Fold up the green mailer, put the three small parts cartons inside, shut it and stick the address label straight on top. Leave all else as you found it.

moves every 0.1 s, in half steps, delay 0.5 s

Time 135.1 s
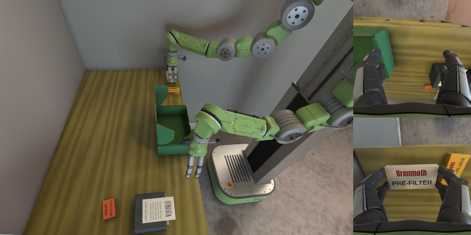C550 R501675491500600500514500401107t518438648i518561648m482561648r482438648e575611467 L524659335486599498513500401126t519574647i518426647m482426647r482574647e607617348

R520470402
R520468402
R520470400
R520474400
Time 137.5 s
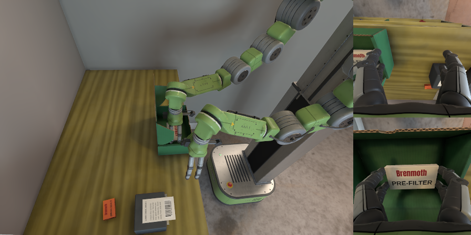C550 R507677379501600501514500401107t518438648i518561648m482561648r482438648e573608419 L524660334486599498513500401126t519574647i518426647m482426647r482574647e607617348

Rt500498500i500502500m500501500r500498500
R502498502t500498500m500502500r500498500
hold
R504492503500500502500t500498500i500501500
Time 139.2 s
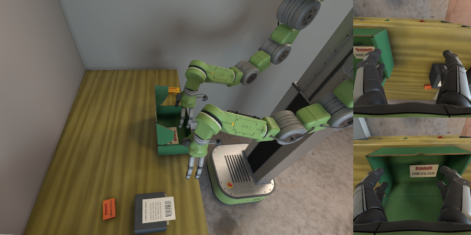C550 R517659398486599497514499401119t518433647i518567647m482567647r482433647e592619434 L524660334486599498513500401126t519574647i518426647m482426647r482574647e607617348

R486502607t500503500i500497500m500498500r500502500
R486506607503504496500t500509500i500492500m500493500r500508500
R485514605504506493500t500512500i500488500m500489500r500512500
R481522602502506490500t500510500i500489500m500490500r500511500
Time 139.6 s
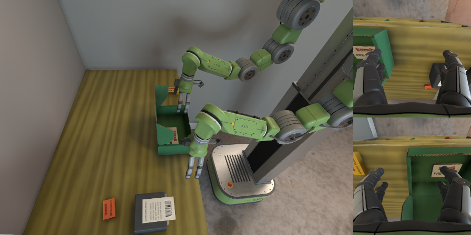C550 R513659422486599497514499401119t518433647i518567647m482567647r482433647e593620442 L525659334486599498513500401126t519574647i518426647m482426647r482574647e607617348

R480528600502508488500t500506500i500489500m500490500r500511500
R480532600503510486500t500504500i500488500m500490500r500511500
R481528592503510486500t500504500i500488500m500490500r500511500
R490516557t500506500i500490500m500489500r500510500
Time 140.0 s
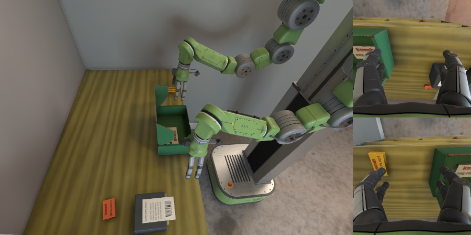C550 R510661445489599498512499401104t518441647i518560647m482560647r482440647e591620450 L525659334486599498513500401126t519574647i518426647m482426647r482574647e607617348

Rt500508500i500495500m500496500r500505500
Rt500509500i500497500m500496500r500504500
R503496496t500498500i500497500
Rt500501500i500491499m500491499r500509499
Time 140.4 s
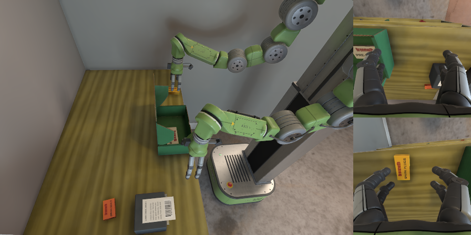C550 R506668466500600499506499400082t518448647i518546647m482548647r482453647e582616457 L524660334486599498513500401126t519574647i518426647m482426647r482574647e607617348

R498512500t500503500i500501500m500499500r500501500
R494548501i500497500m500497500r500503500
R494578501500498500500i500505500m500503500r500496500
R498578500i500503500
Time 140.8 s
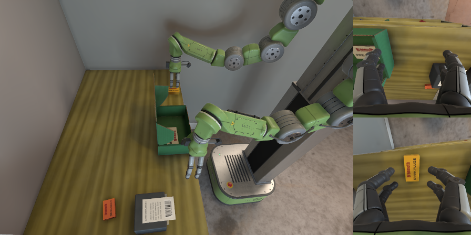C550 R505668469500600500505500400069t518456647i518541647m482542647r482459647e581616458 L525659334486599498513500401126t519574647i518426647m482426647r482574647e607617348

R500558498
R502530498
hold
hold
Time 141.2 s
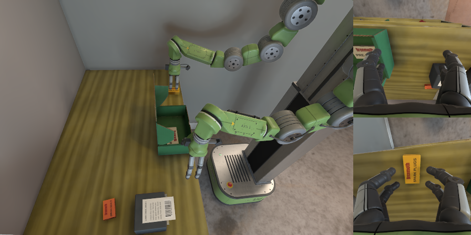C550 R504678469501600500505500400063t518459647i518538647m482539647r482462647e580618458 L524660334486599498513500401126t519574647i518426647m482426647r482574647e607617348

Rt500504500i500496500m500496500r500504500
Rt500510500i500490500m500490500r500510500
Rt500512500i500488500m500488500r500512500
Rt500508500i500492500m500492500r500507500
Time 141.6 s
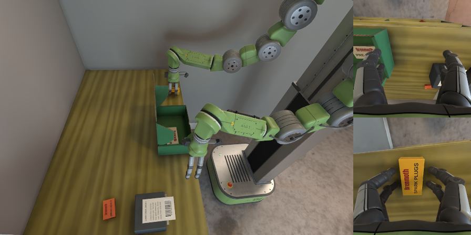C550 R504686469500600500506500400066t518459647i518541647m482541647r482459646e580620458 L524659334486599498513500401126t519574647i518426647m482426647r482574647e607617348

Rt500504499i500494499m500494499r500506499
Rt500508498i500489498m500489498r500511498
R502494500t500510498i500485497m500486497r500515497
R502478500m500487497
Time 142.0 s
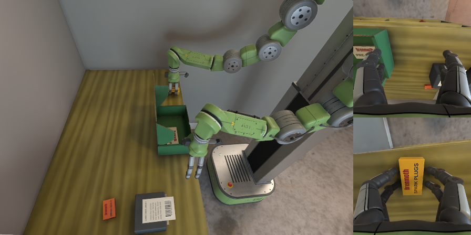C550 R504686469500600500506500400050t518467647i518533647m482534647r482467646e580620458 L524660334486599498513500401126t519574647i518426647m482426647r482574647e607617348

R502464498t500509498i500487497r500513497
R502456498
R502462500
R500478500
hold
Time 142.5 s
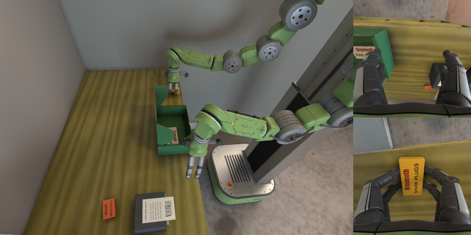C550 R504685469500600500506500400041t518472646i518529646m482529646r482471646e581620458 L524660334486599498513500401126t519574647i518426647m482426647r482574647e607617348

R502498498
hold
R504490489
R513470456500496500500
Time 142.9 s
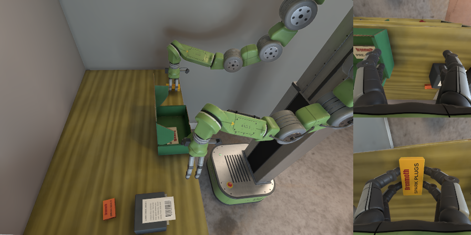C550 R504677469500600500506500400041t518472646i518529646m482529646r482472646e581619458 L525659334486599498513500401126t519574647i518426647m482426647r482574647e607617348

R521450425500494500500
R525442409500492500500
R525442407500492500500
R525446409500492500500
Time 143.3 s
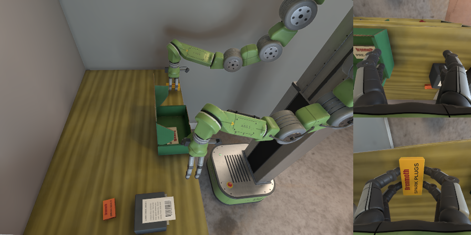C550 R504677469500600500506500400041t518472646i518529646m482529646r482472646e581619457 L524660335486599498513500401126t519574647i518426647m482426647r482574647e607617348

R521454406
R518474400
R517490395500498498500
R518498393
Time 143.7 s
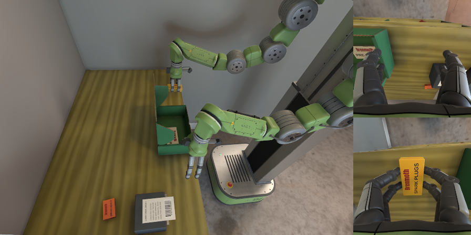C550 R508667453500600500510500401041t518472646i518529646m482529646r482472646e585618451 L525659334486599498513500401126t519574647i518426647m482426647r482574647e607617348

R518498393498500500500
R518498393
R513498395
R509502396
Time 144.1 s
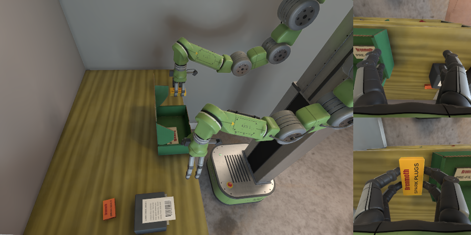C550 R512660432500600500513500401041t518472646i518529646m482529646r482472646e586616443 L524660334486599498513500401126t519574647i518426647m482426647r482574647e607617348

R500508400
R483524415
R466540434
R459558459
